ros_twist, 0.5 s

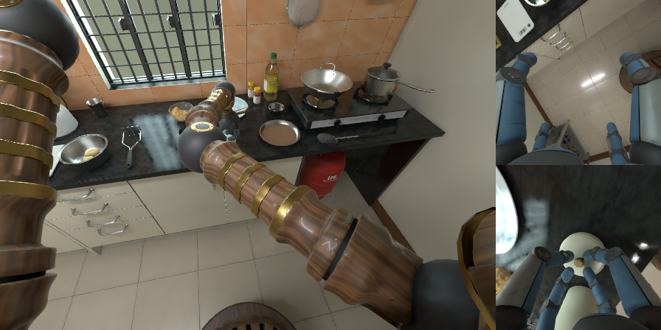R 917 -50 51, 25 5 -97, -82 53 -19, 32, tips 0 -25 179, 26 0 179, 0 26 179, -26 0 179. L 397 607 358, 29 2 -96, 24 -97 5, 195, tips 0 110 179, 110 0 179, 0 -110 179, -110 0 179. Camera 115 -12 721, 65 -13 -75, -19 -98 0

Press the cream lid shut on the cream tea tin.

right_twist: {linear: {x: 0.000, y: -0.001, z: -0.007}, angular: {x: 0.00, y: 0.00, z: 0.00}}
right_gripper: {position: 0.015}
right_thumb: {thumb_x: 0.000, thumb_y: 0.017, thumb_z: 0.000}
right_index: {index_x: -0.014, index_y: 0.000, index_z: 0.000}
right_middle: {middle_x: 0.000, middle_y: -0.014, middle_z: 0.000}
right_ring: {ring_x: 0.014, ring_y: 0.000, ring_z: 0.001}
left_twist: {linear: {x: 0.000, y: 0.000, z: 0.000}, angular: {x: 0.00, y: 0.00, z: 0.00}}
left_gripper: {position: 0.195}
left_thumb: {thumb_x: 0.000, thumb_y: 0.000, thumb_z: 0.000}
left_index: {index_x: 0.000, index_y: 0.000, index_z: 0.000}
left_middle: {middle_x: 0.000, middle_y: 0.000, middle_z: 0.000}
left_ring: {ring_x: 0.000, ring_y: 0.000, ring_z: 0.000}
